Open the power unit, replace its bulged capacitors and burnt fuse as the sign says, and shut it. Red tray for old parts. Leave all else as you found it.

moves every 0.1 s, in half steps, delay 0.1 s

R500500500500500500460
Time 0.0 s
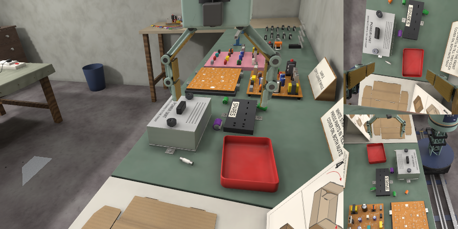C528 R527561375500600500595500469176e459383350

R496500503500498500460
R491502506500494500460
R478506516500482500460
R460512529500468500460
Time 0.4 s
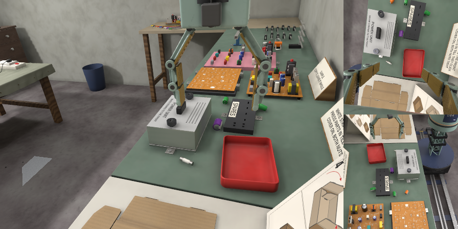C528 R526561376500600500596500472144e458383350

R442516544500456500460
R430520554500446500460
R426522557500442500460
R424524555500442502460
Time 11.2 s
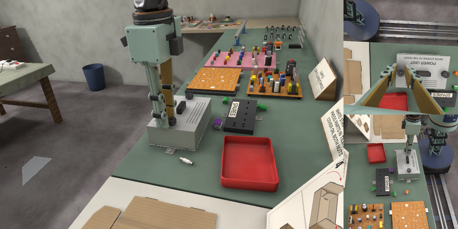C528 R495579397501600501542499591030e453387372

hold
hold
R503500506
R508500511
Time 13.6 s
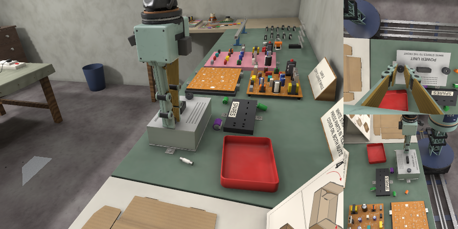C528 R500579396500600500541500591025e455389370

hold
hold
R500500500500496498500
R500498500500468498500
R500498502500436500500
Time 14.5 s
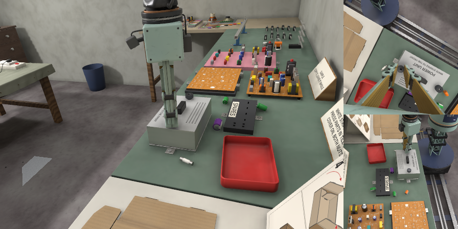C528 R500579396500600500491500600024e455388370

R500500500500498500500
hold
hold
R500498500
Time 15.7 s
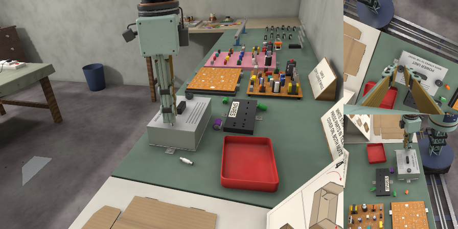C528 R499575396501600500515500599024e452385369

R491502495498572500500
R491502495500572500500
R491502493500572500500
R493502493500572500500
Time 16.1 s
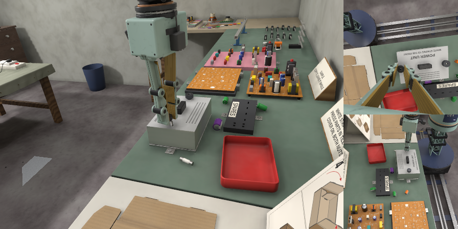C528 R497576395500600500562500578024e452385369

R493502495500574500500
R493500495500572500500
R491500495500572500500
R491502495500572500500
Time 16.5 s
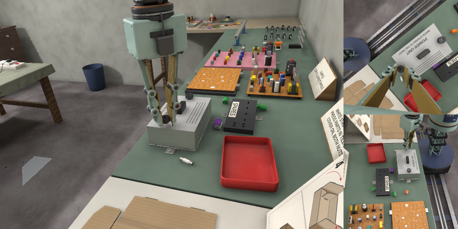C528 R495576393500600500594500535024e452385368

R491502495498574502500
R493502495500572502500
R493502495500572500500
R493502493500572500500
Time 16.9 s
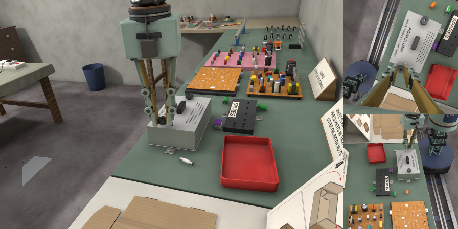C528 R494577392500600500598500483024e452384368

R493500495500574500500
R493502495500574500500
R491502495500572500500
R491502493500572500500
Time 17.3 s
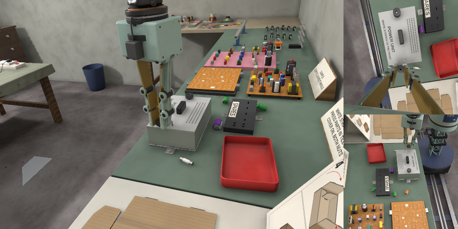C528 R492577391500600500575500434024e452384368

R493500493500572500500
R493500495500572500500
R493502495498574502500
R491502495498574502500
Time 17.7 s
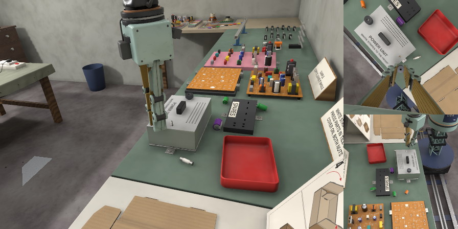C528 R490577390501600500532500405024e451384367

R493502495500572500500
R493500495500572500500
R493500495500574500500
R491502495500574500500
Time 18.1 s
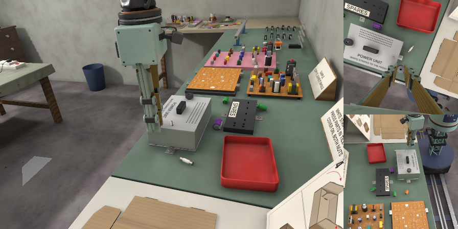C528 R489578389500600500479500402024e451383367

R491502495500572500500
R491502493500572500500
R493502493500572500500
R493502495500574500500
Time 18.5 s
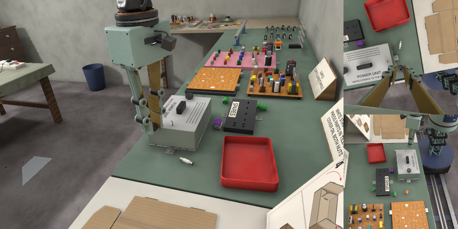C528 R487578388500600500432500427024e451383367

R493500495500574500500
R491500495500572500500
R491502495500572500500
R491502495500572500500
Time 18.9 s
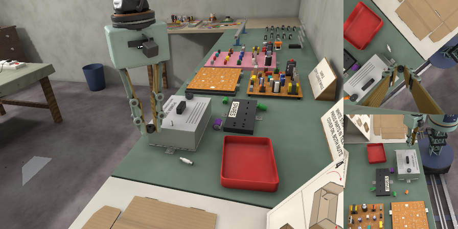C528 R486578387500600500404500472024e451383367

R493502495500574502500
R493502495500574500500
R493504495500572500500
R493512495500564500500
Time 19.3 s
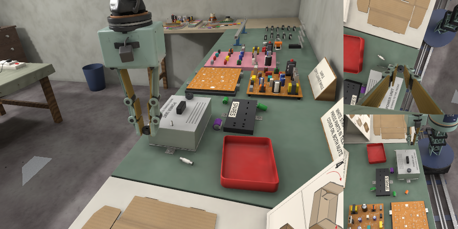C528 R484579386500600500403500526024e451383367

R495526495500554500500
R495552497500538500500
R496568499500522500500
R498568500
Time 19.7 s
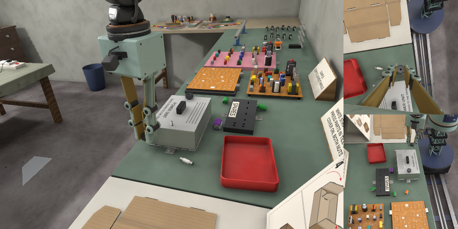C528 R483585385500600500421500561024e454387369

R500554500
R500534500
R500518500
R500506498500500500500
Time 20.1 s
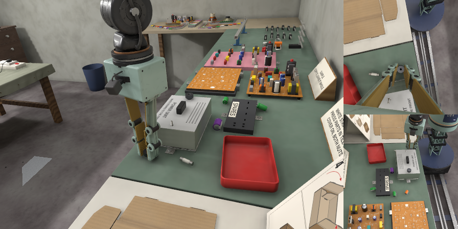C528 R483597385500600500423500564024e462396373

hold
hold
R500500500500502500512
hold
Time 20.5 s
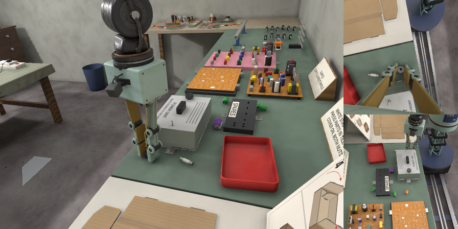C528 R483597385500600500423500564024e462397373

hold
hold
hold
hold
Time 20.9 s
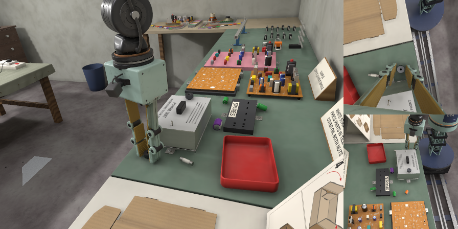C528 R483597385500600500424500565036e462397373

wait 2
R500496500
R500490500
R500474500
R500454500
R500430500
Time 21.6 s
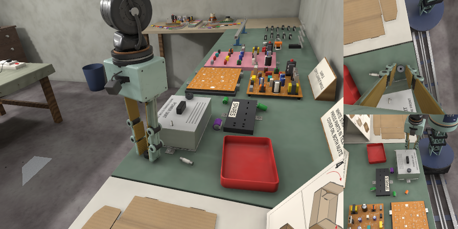C528 R483595385500600500424500565036e461395372

R501414504500496500500
R509416515500488500500
R517428530498476500503
R531456552498458502500
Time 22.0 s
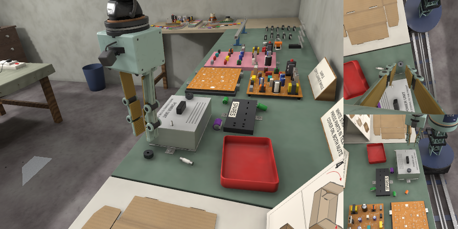C528 R483578386501600501421500562036e450382367

R542478572498442502500
R552496583500432500500
R553500589500428500500
R553500589502428500500
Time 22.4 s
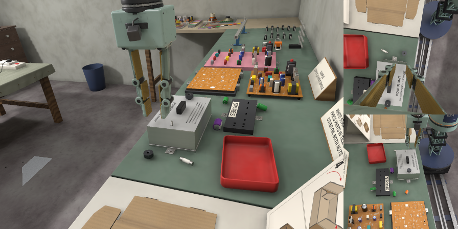C528 R491572399500600499404500528039e447382371

R555500590502428500500
R553502589504428499500
R553502589504428497500
R550504585504430497500
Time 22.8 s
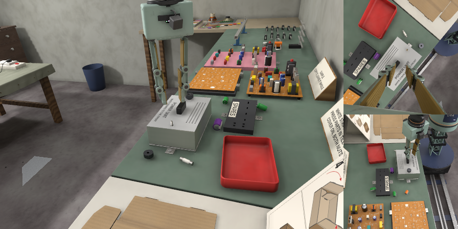C528 R502572418499600499403498476039e450389380

R546504580504436497500
R536514561504450497500
R525520542504466497500
R514528522504484497500
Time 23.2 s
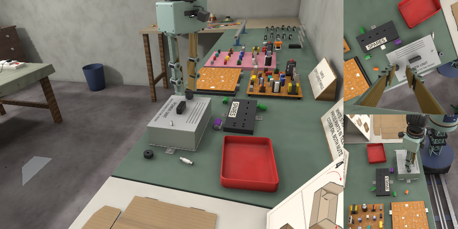C528 R512573434499600498424498435039e453398388

R505530507
R500526500504500497500
R500516498504500497475
R500506500502500500500
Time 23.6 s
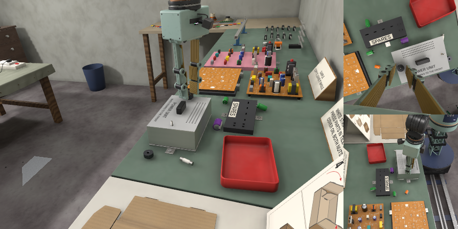C528 R514579436500600499429499429039e455402391

hold
hold
R500500500
hold
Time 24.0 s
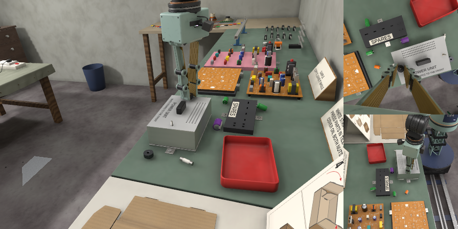C528 R514579436500600500429500429025e456403391

hold
R500500500500474500500
R500500500500448500500
R500500500500436500500
R500500500500436500500
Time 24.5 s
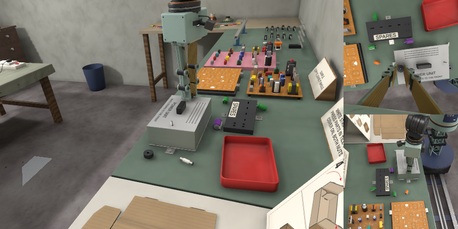C528 R514579436500600500448500414025e456403391

R500500500500438500500
R500500500500442500510
R500500500500462500504
hold
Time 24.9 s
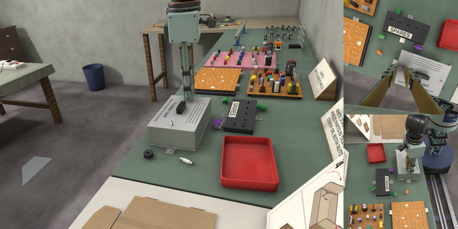C528 R514579436500600500489500401025e456403391

hold
R504500499
R520500499
R534500496
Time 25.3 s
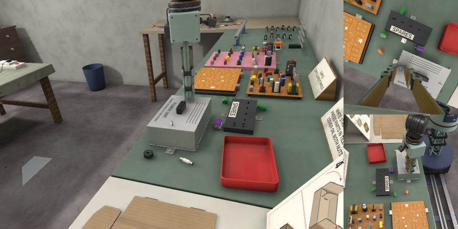C528 R514579436500600500492500400029e456403391

R525500494
R505500493
R481500495
R464502500
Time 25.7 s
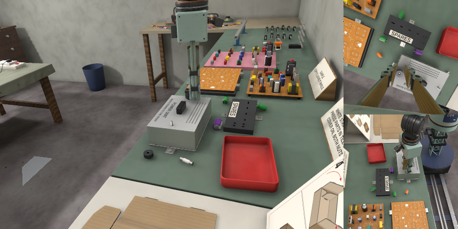C528 R518579435500600500491500400030e458404390

R449502500
R452502502
R469500507
R490500514
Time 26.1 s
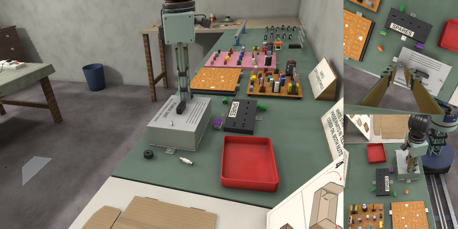C528 R510579436501600501491501400029e454401391

R518500511
R537502502
R549502500
R546500498
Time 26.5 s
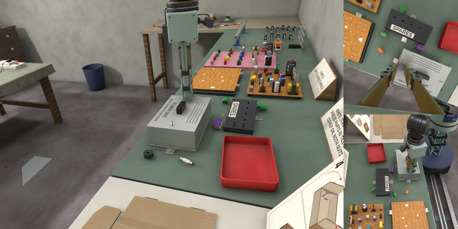C528 R513579437499600499491499400030e455402392

R531500493
R510500488
R480500491
R463500498
